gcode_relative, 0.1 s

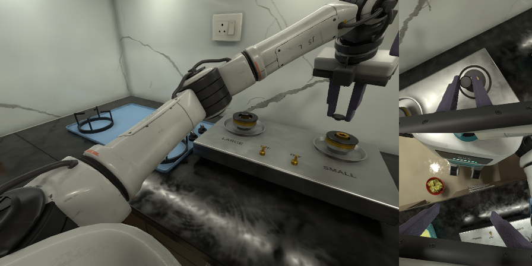R 304 27 353, 0 0 -100, 0 100 0, 128. L 678 207 175, 48 2 -88, 5 -100 0, 29. Base. Head 54 29. Camera 124 73 354, 52 71 -48, 81 -59 0

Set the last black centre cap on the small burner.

T2 G91 G1 X2.5 Y-6.2 Z-10.3 A-0.1 B0.0 C-0.6 S19.5
